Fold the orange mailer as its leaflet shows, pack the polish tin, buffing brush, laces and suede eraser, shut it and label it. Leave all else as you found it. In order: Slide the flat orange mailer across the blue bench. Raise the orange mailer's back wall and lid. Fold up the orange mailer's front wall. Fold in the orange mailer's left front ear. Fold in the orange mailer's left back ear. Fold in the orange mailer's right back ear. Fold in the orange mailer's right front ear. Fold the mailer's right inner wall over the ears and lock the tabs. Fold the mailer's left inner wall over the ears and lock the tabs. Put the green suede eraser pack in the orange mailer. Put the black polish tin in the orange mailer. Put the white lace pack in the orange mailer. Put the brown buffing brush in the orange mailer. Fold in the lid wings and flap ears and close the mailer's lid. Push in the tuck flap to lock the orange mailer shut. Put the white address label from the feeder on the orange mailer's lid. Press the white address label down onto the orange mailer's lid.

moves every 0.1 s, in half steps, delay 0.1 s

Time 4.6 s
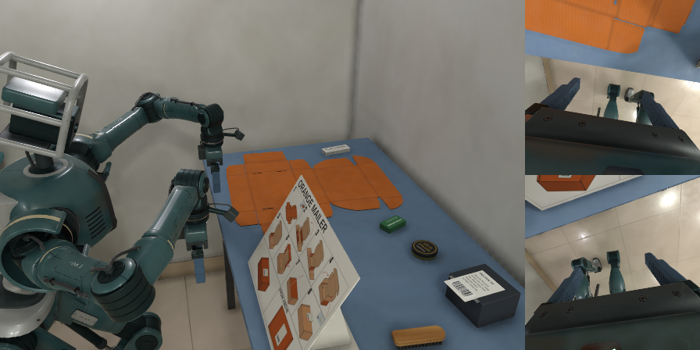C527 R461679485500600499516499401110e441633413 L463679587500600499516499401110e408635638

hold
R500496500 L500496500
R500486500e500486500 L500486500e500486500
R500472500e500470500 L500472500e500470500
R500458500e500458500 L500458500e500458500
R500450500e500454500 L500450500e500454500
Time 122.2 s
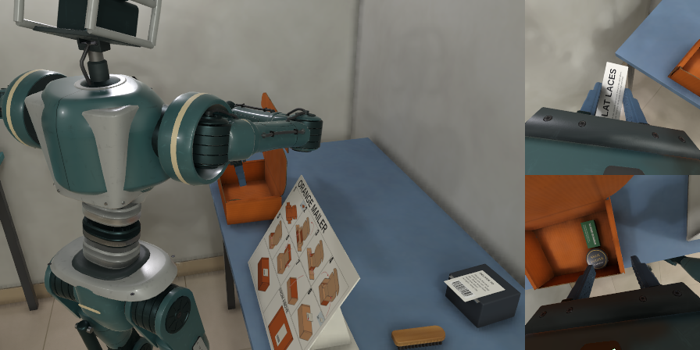C527 R484673579515599504521501402064e531610522 L406662653531571563565532431038e324610583

R546428398497494501500
R550424406498494503500
R555420412498494503500
R566418424496494502500
R578416439495492504500
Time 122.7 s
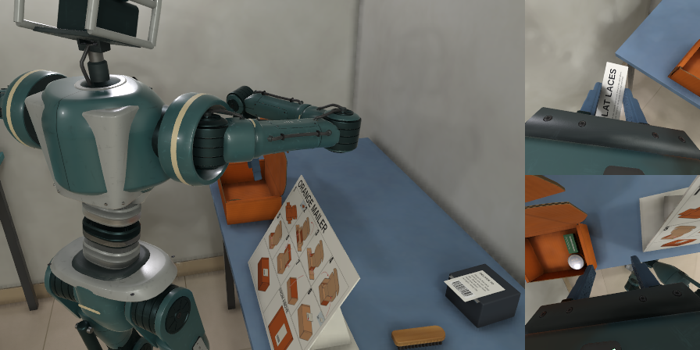C527 R497652553513599504526501403064e546599498 L406662653531571563565532431038e324610583

R590428467495490507500
R604442496498488506500
R610474527498488506500
R610506549497488505500e503498485
R604546554497488505500e499508504
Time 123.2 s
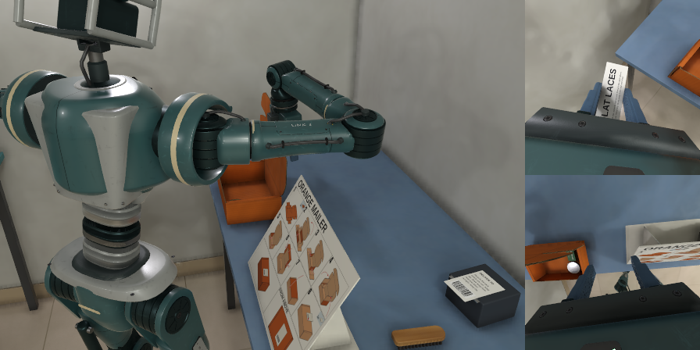C527 R523639551507600503535500406064e550594482 L406662653531571563565532431038e324610583

R595572548498488503500
R585596532498490503500
R574608516501492503500
R565616501501494503500
R560620487501494503500
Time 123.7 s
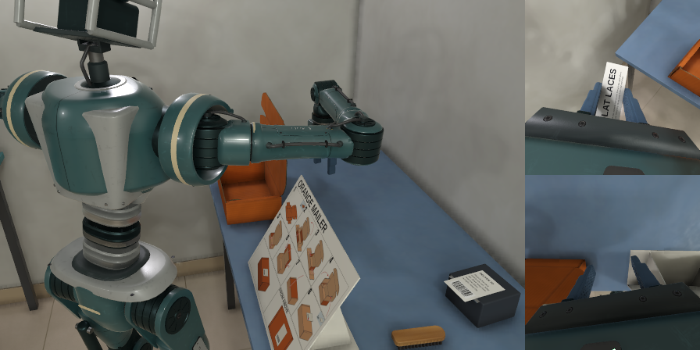C527 R543658559503600501543499410064e550600483 L406662653531571563565532431038e324610583

R553620476499494502500
R547618467500494500500e496528488
R539602468500496500500
R529574476500498500500
R515544486500498500500
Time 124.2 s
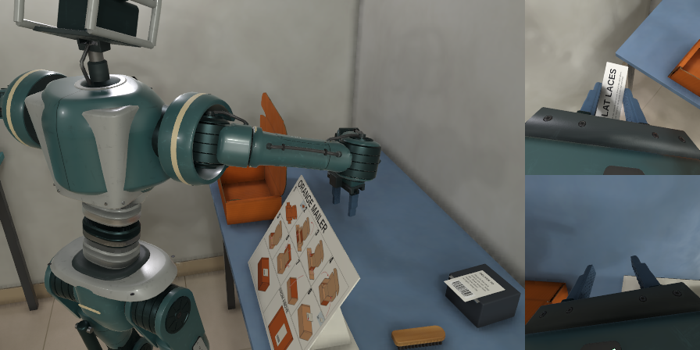C527 R558689552500600500548500412064e548610481 L406662653531571563565532431038e324610583

hold
hold
hold
hold
hold
B500499497
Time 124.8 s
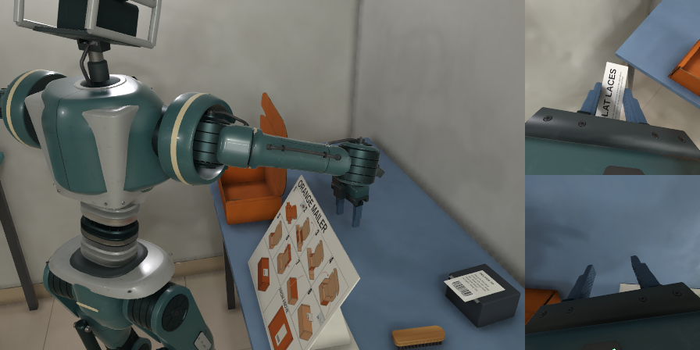C527 R559693550500600500549500413064e548610481 L406662653531571563565532431038e324610583

B498495487
B494489471
B490483454
B488479442
B486476434
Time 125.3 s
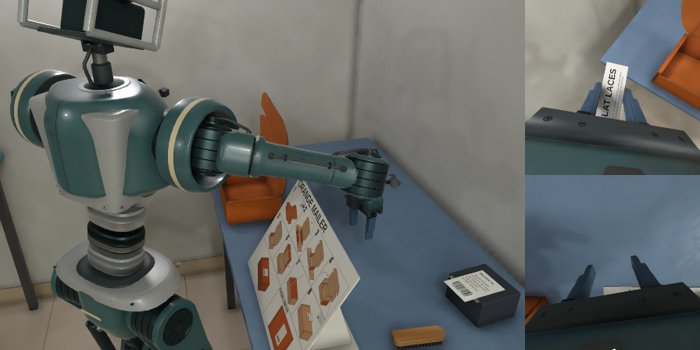C527 R569693526500600500537500407064e551610458 L431662647539571559556532424038e340610588

B486476432
R500500500 B487477435
B488480443
B491483454
B494489470
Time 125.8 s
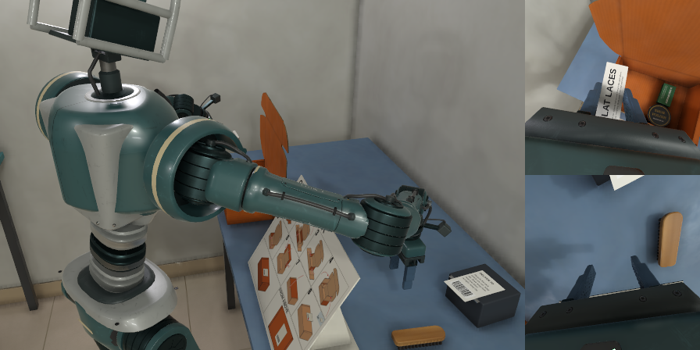C527 R581693479500600500516500401064e548610418 L473662628551571549538532413038e371610591

B498496488
hold
hold
hold
hold
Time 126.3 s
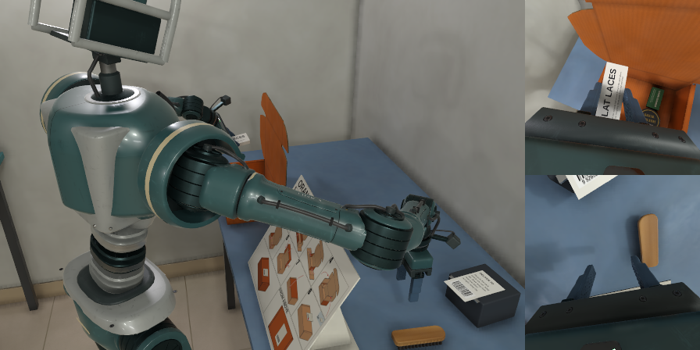C527 R582693476500600500514500401064e547610414 L476662626552571548536532413038e374610591

R502504482 L505514496490502510500
R505508460 L510530492479504520500
R509516434 L519546486464508531500
R510520417 L522556481456510540500
R509516426 L522556479455510542500
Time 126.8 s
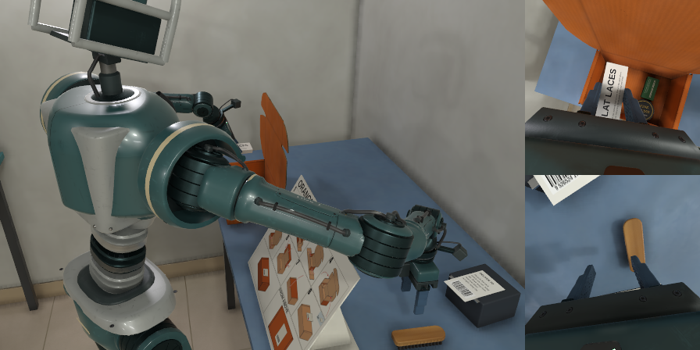C527 R583696463500600500514500401064e544609406 L480671624536589527526518405038e387612593

R506512448 L519554479458510537500
R503506475 L513556485470508526500
R501502491 L506564492484504516500
L501576498493500507500
L500582500
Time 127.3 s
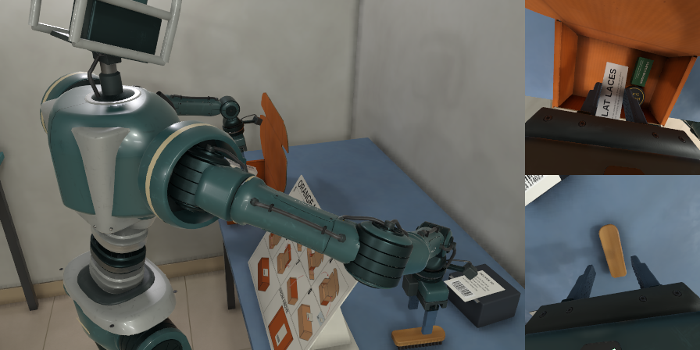C527 R584697456500600500514500401064e543609402 L482686620517599503519500402038e404616592

L500574500
L500562500
L502546501e515514493
L499536502
L500524500
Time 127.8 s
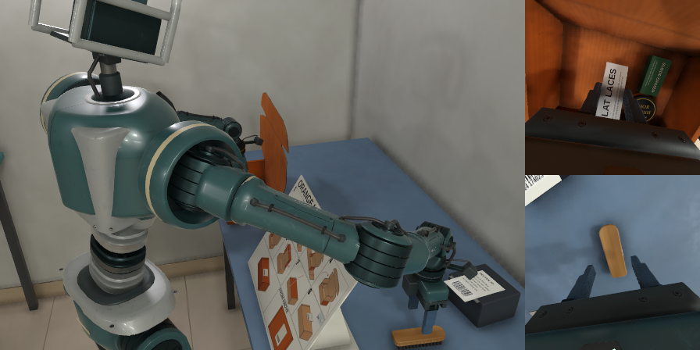C527 R584697456500600500514500401064e543609402 L483703620517599503519500402038e409624588

L500518500
L500516500
L500518500
L498526499
L498530499
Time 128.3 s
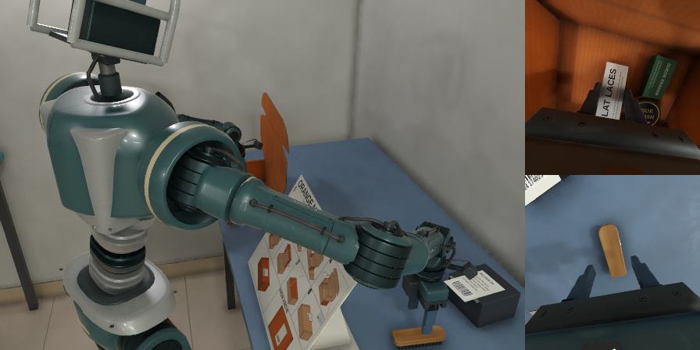C527 R584697456500600500514500401064e543609402 L483706620518598503519500402039e410625587

L498530499
L498526499499500504510
hold
hold
L501500498500500500500
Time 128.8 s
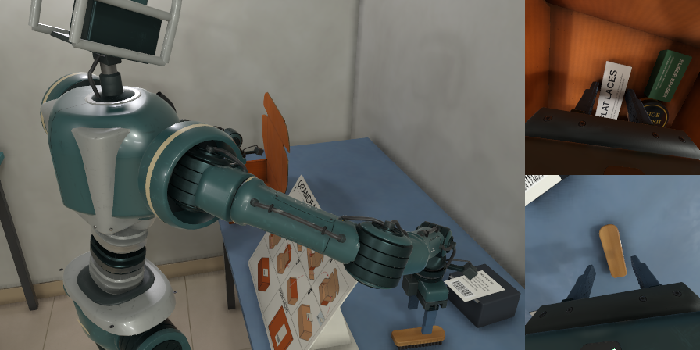C527 R584697456500600500514500401064e543609402 L482711620517599503519500402049e412627586

L500496500
L500480500
L500460500
L500444500
L499436502
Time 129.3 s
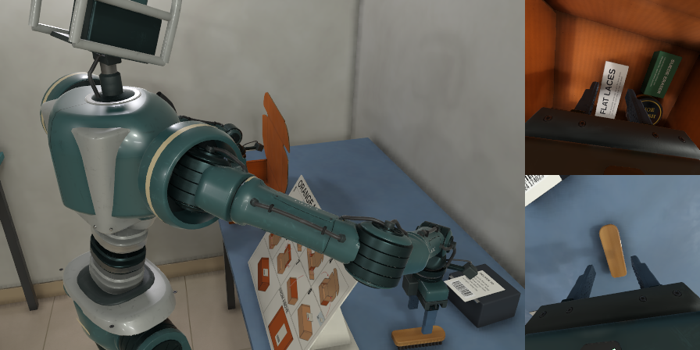C527 R584697456500600500514500401064e543609402 L483704620517599503519500402049e409624588

L500424500
L498416499e476458517
L492432497
L482452490
R500500500 L461460476
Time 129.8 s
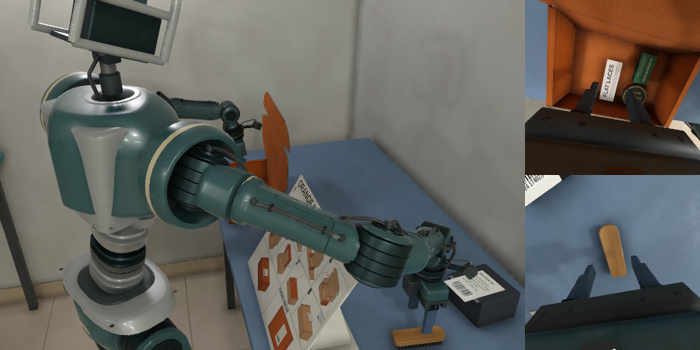C527 R584697456500600500514500401064e543609402 L482687620517598503519500402049e404617592

L440458464
L437464464
L450472471
L472486484
hold
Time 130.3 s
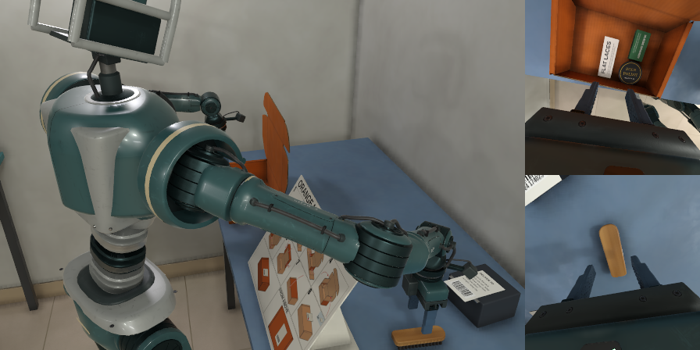C527 R584697456500600500514500401064e543609402 L468677612517598503519500402049e386611593

hold
L501500498
hold
L500500500
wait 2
R499500502 L501500503
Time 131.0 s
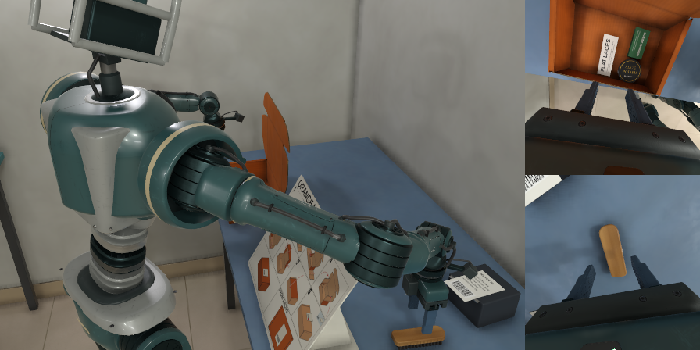C527 R584697456500600500514500401064e543609402 L468677612517599503519500402049e386611593

hold
hold
hold
R501524498
R501548498
R502560497
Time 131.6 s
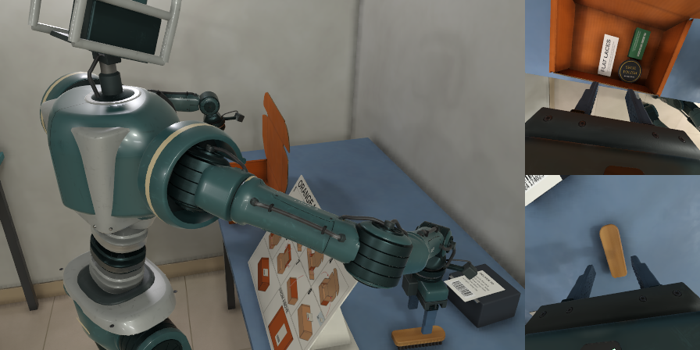C527 R584700456500600500514500401064e543611404 L468677612517599503519500402049e387611593

R504556498
R501546498
R500534500501498498468
R501516498
R500506500
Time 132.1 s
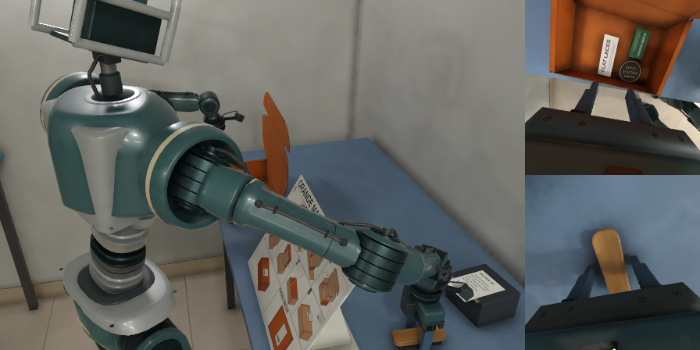C527 R584712455500600500515500401064e543616407 L468677612517599503519500402049e387611593

hold
R500500500
hold
R500496500
R500476500500500500493
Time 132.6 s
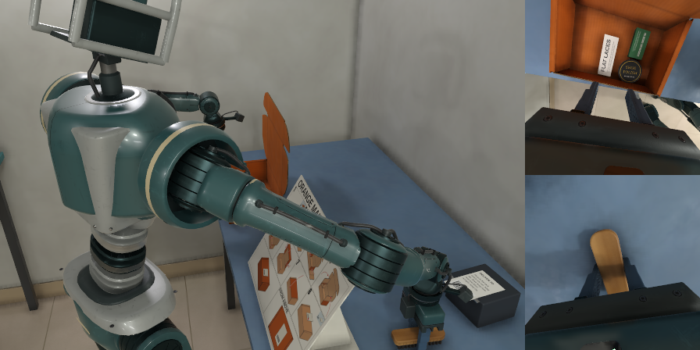C527 R584713455500600500515500401037e543616407 L468677612517599503519500402049e387611593

R500450500500500500504
R499428502e501462477
R498418503e501460477
R488422514e501466481
R478428529
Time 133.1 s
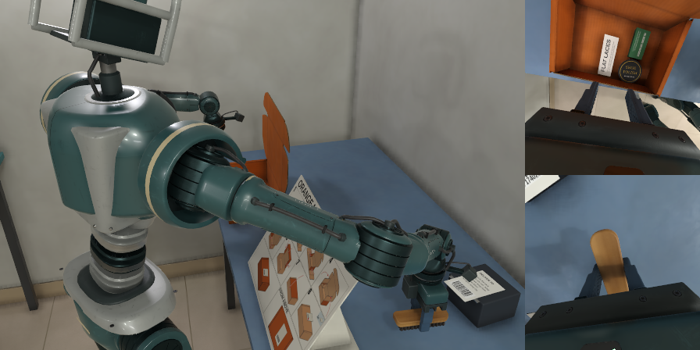C527 R583695457501600500515500401037e543607401 L468677612517599503519500402049e387612593

R466426549499500502500
R455422569 L500500500
R448422576
R447420578
R447418578
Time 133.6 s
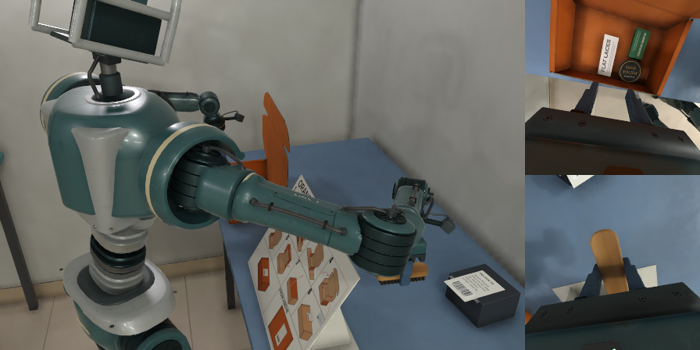C527 R572674474501600500515500401037e545604405 L468677612517599503519500402049e387612593

R447418578
R446420579
R446420579e519478561
R446416579
R447416578
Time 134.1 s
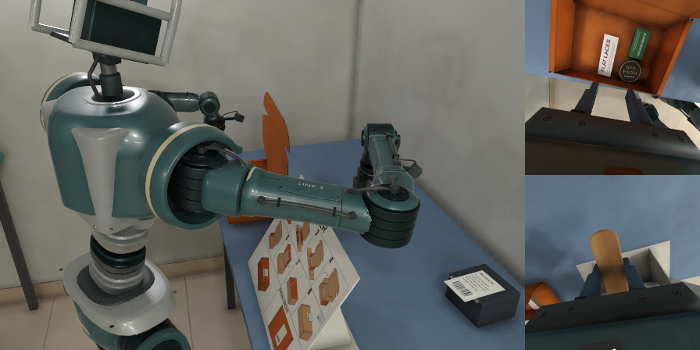C527 R558652495501600500514500401037e550599420 L468677612517599503519500402049e387612593

R448420576501498503500
R451422575
R457434563
R469452545
R485476521
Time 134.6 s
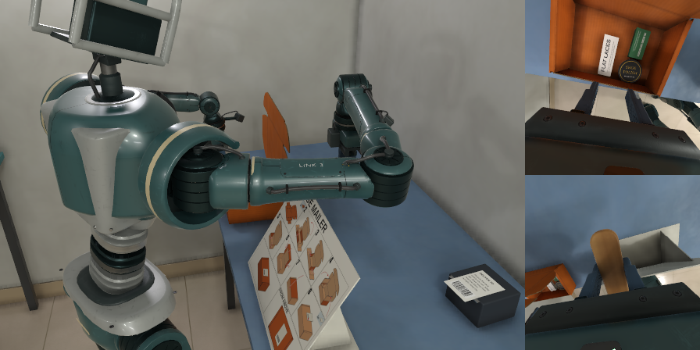C527 R547634513500600500515500401037e551593439 L468677612517599503519500402049e387612593

R495494507
hold
hold
R500498500
R499498502
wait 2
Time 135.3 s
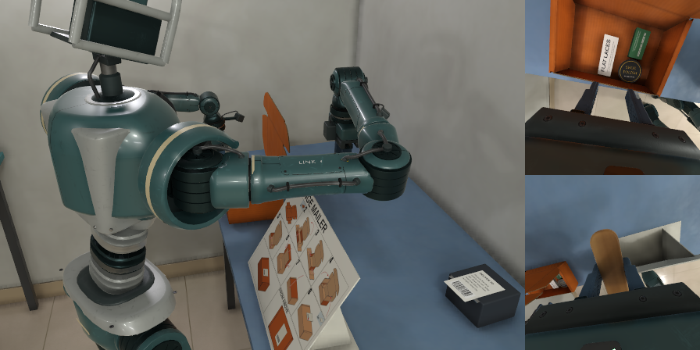C527 R546633514500600500515500401037e551593440 L468677612517599503519500402049e387612593

hold
B500501500
B500503499
B500505498
B500507496
B499509494
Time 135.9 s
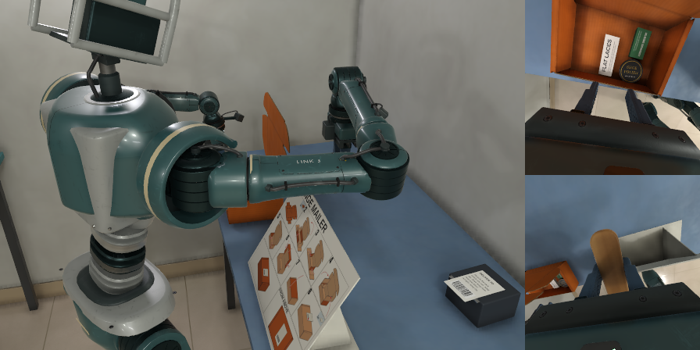C527 R545633514500600500515500401037e551593440 L468677613517599503519500402049e386612594

B499512493
B499515492
B499517491
B499519489
B499521488
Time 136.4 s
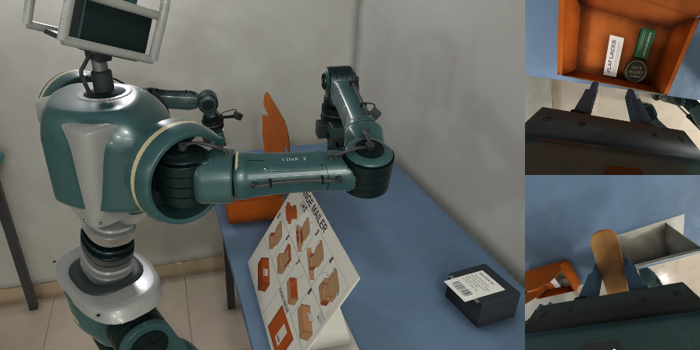C527 R541633516500600500511500401037e543593442 L466677617517599502515500401049e384612601

B499523487
B499525486
B499527484
B499529483
B498531482
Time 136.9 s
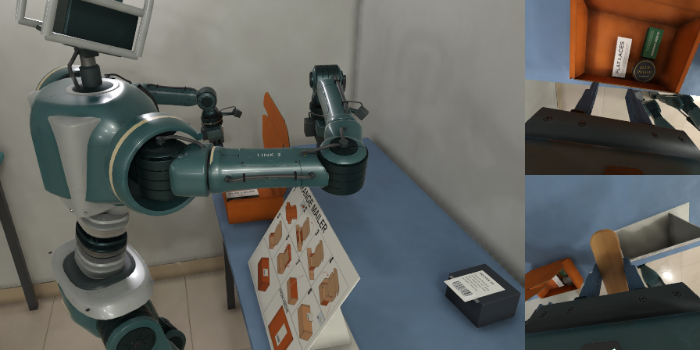C527 R534633519500600500506500400037e532593445 L465677625517599501510500400049e382612613

B498532482
B498534480
B499535480
B499536479
B499538479
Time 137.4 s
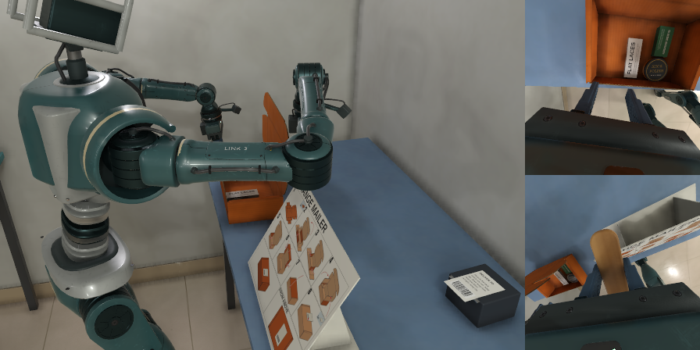C527 R525633525500600500498500400037e517593451 L464677635517599500503500400049e380612629

B498539478
B498539478
B498540477
B498541477
B498541476
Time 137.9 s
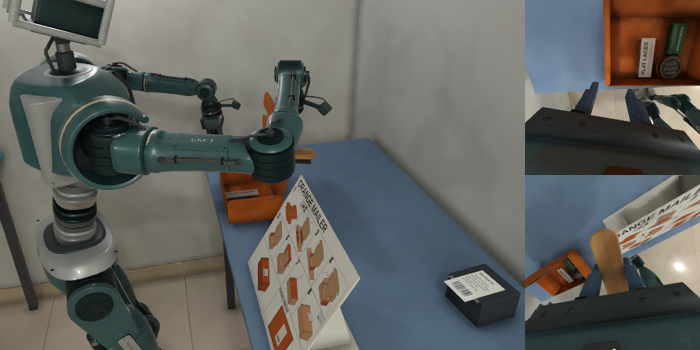C527 R514633531500600500490500400037e501593458 L463677646517599499494500400049e379612648

B499541476
B499541477
B498542477
B498541476
B498540477
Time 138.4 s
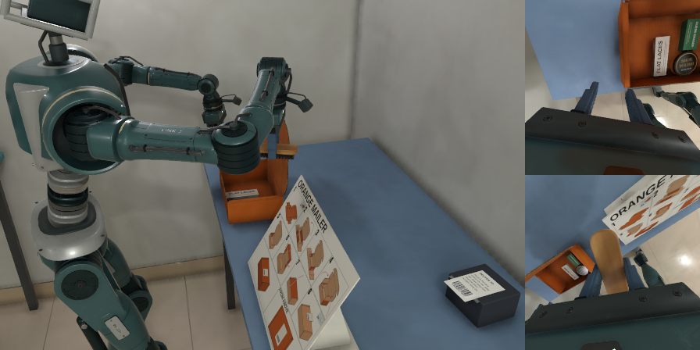C527 R504633540500600500481500402037e484593468 L463677658517599497485500401049e380612667

B499539478
R501500498 B499540477
B499539477
B498538479
B498536480
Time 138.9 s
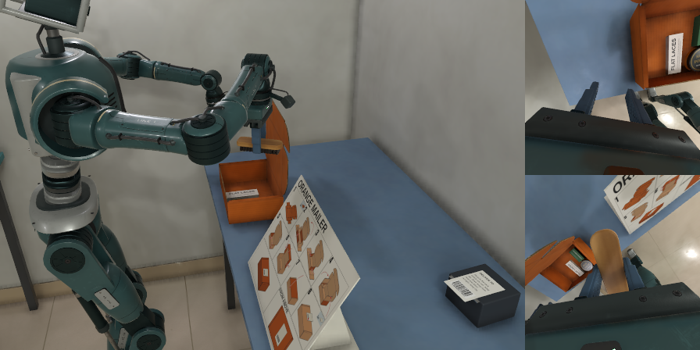C527 R495633548500600500473500404037e470593478 L464677670517599496477500403049e382612685

B498534480
B499533480
B499532481
B498531483
B498529484
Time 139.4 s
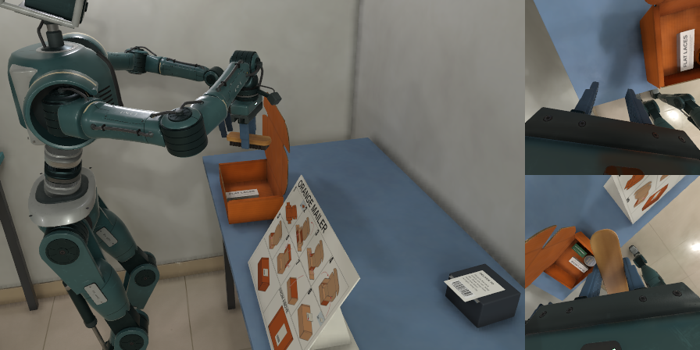C527 R489633554500600500467500406037e460593486 L466677678516599495471500404049e385612698

B499527485
B499525485
B499523487
B499521488
B499519489
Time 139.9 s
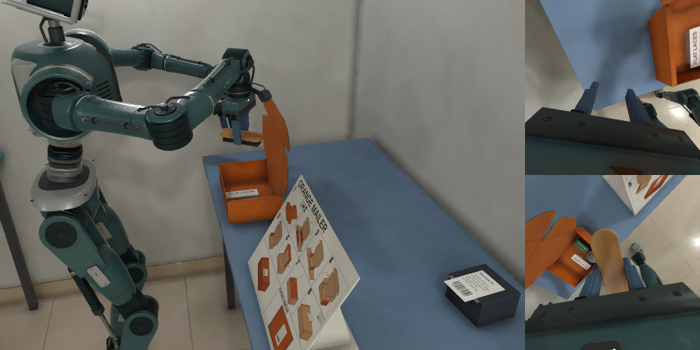C527 R484633561500600500462500407037e451593494 L468677685516599494466500406049e388612710

B499517490
B499514492
B499512494
B499509495
B500507496
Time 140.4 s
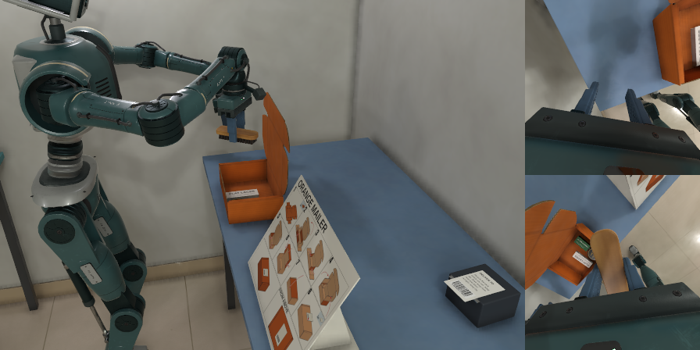C527 R481633565500600500459500409037e446593500 L469677690516599493463500407049e390612718

B500504497
hold
hold
hold
hold
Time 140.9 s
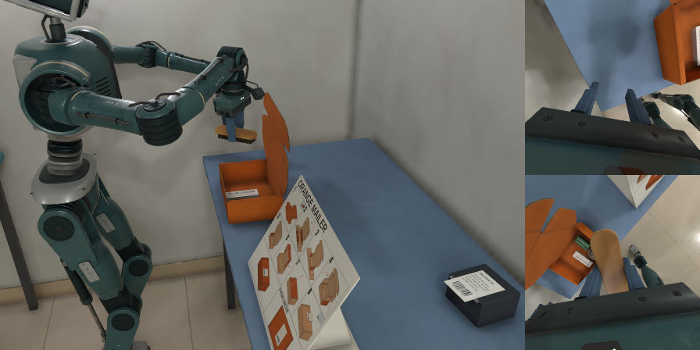C527 R481633565500600500459500409037e445593500 L469677690516599493462500407049e391612718

hold
R500514522499494497500 L506494495495510497500
R500532546499488497500 L513488492488522492500
R500554575499482494500 L522480503483536486500
R499568594499478494500 L530470516478548483500
R498574605500476493500 L541458528475554480500
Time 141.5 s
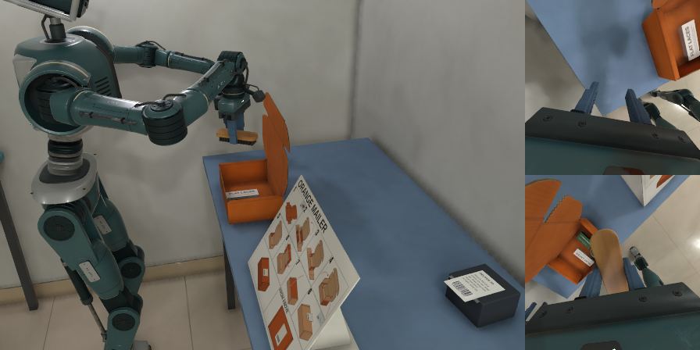C527 R481641576503600500468501405037e450597510 L473674690520596481445495417049e389612719

R497574607500474490500 L549450534473554479500
R498574605500474490500e516524586 L558438525473554479500
R498574605500474493500 L563428504475554480500
R500574607500474493500 L565420469476550481500
R499574604501476491500 L561420440480542484500
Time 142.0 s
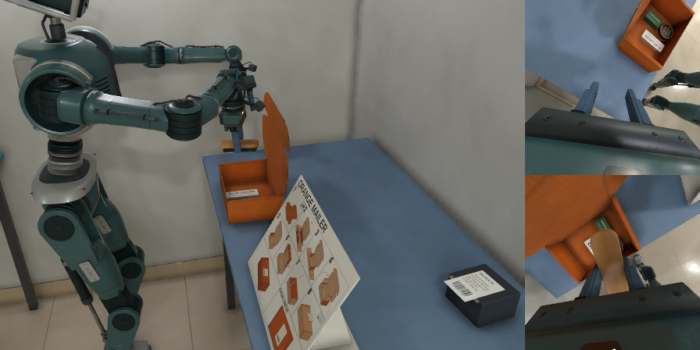C527 R481661604509600500491501400037e454606535 L487658694518584448411492455049e405610710

R498574605501474491500 L554424421486536485500
R498574603498474492500 L545432412488528489500
R499572594498478492500 L534450426491520492500
R500574582500480493500 L525466446495512494500
R501580552502488494500e468532561 L511482474497506498500
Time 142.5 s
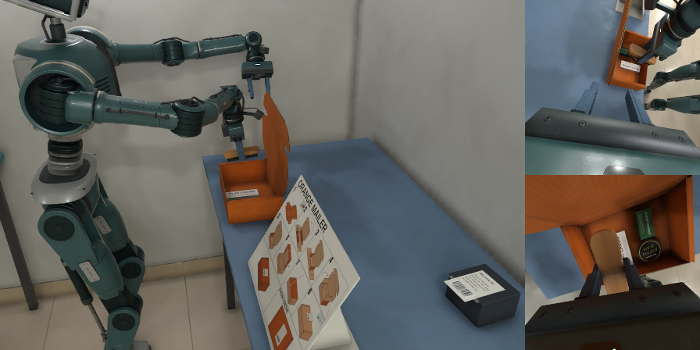C527 R480679629515599502512500401037e450613557 L499642676511575435402497480049e419605698

R501588523502494497500e473536540 L504492491
R502582504
R501574498
R501562498
R501552498 L500500500
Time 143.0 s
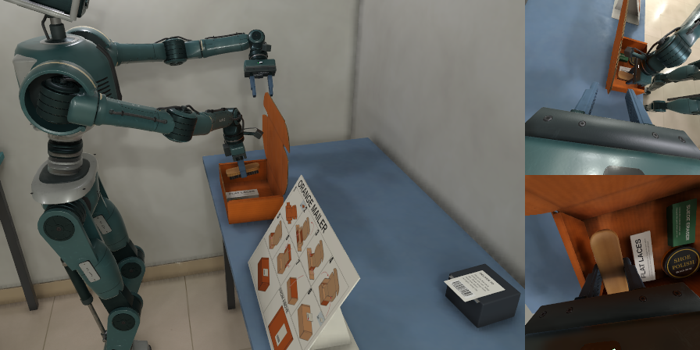C527 R480702636517598503518500402037e441624569 L500639672510574433402498483049e421604695

R500540500
R500528500
R501522498
R500520500500500500510
R500514500
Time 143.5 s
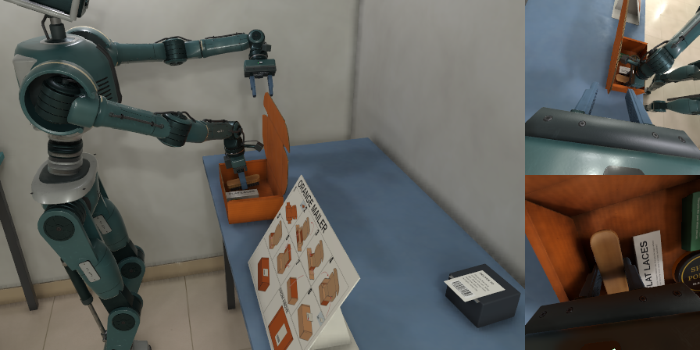C527 R480710636517598503518500402037e437627573 L500639672510574433402498483049e421604695

hold
hold
R500496500
R500480500
R500460500
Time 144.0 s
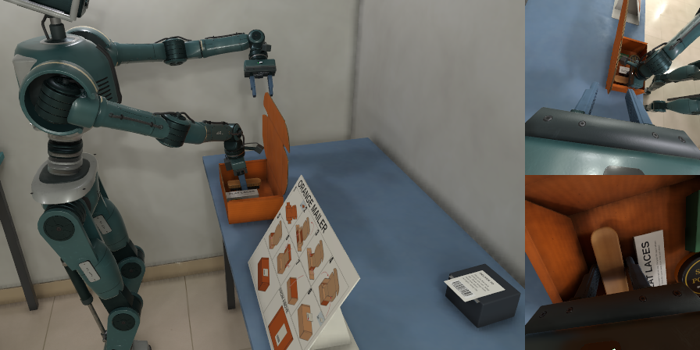C527 R480711636517598504518500402047e436628574 L500639672510574433402498483049e421604695

R502444501
R500436500e530466477
R500424500e531458475
R499420497500500500503e530458474
R499432494
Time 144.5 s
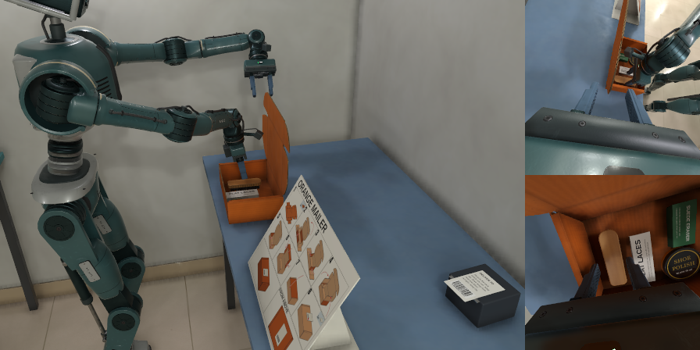C527 R481694636518598504518500402047e445619565 L500639672510574433402498483049e421603695

R500458483499500497500
R498478460499500494500
R498484433501500491500
R498480407503500485500
R498476390504500481500
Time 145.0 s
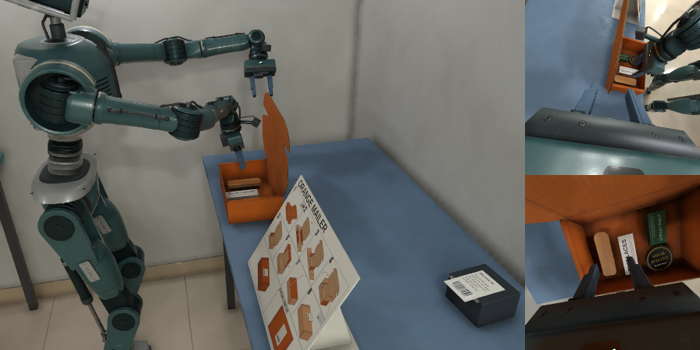C527 R480685625523597504518500402050e451615547 L500639672510574433402498483049e421604695

R495484383504500481500e509482373
R494496377502502482500e498482372
R494510377503500485500e485492381
R494520385501500488500e475498391
R494524409500500493500
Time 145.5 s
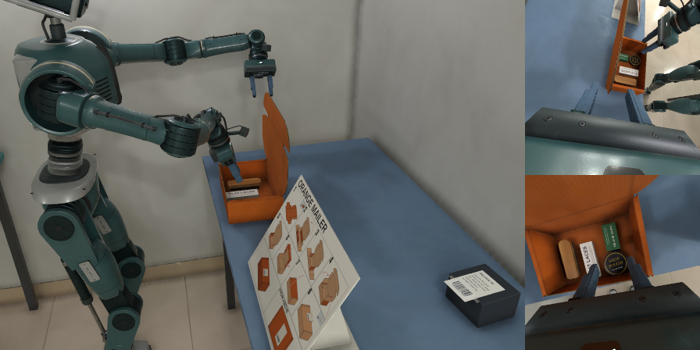C527 R479683596538592507518500402050e450612520 L500639672510574433402498483049e421604695

R498518436501500496500
R499510466
hold
R500502500
hold
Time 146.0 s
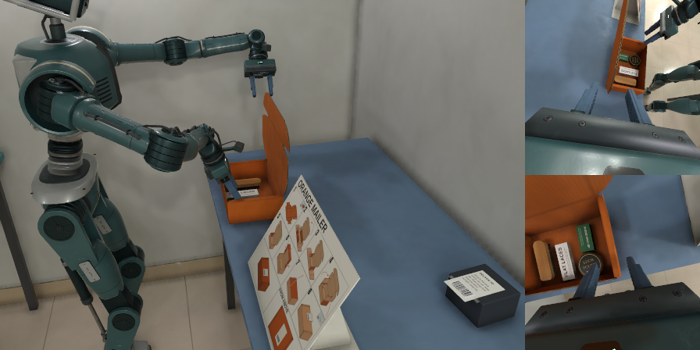C527 R477686582542591508518501402050e445612506 L500639672510574433402498483049e421604695

hold
hold
L499500497
R498500499
hold
hold
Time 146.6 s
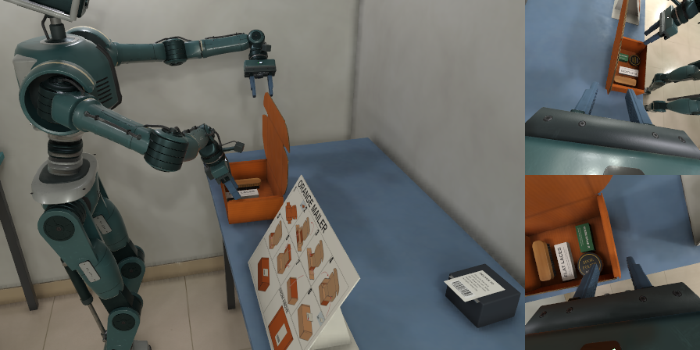C527 R477686582541591508518500402050e445613506 L500639672510574433402498483049e421604695

hold
R508520503 L503516485501500503500
R514540505 L505530472499500504500
R521552505500502500500 L507538466
R525554505 L504536469e503514495
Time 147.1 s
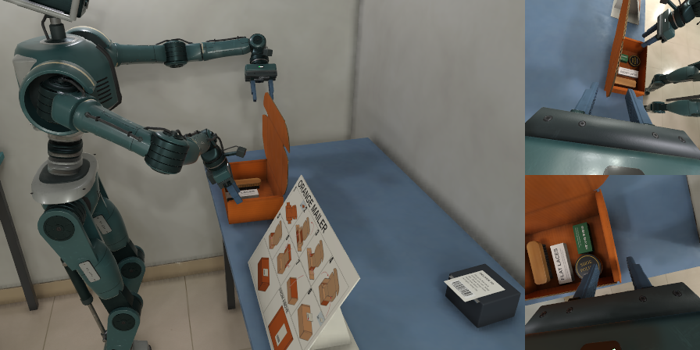C527 R479692582541591508518500402050e445615508 L501643668509574433402496483049e422605694

R524550504 L502522479
R519544504
R511526502
hold
hold
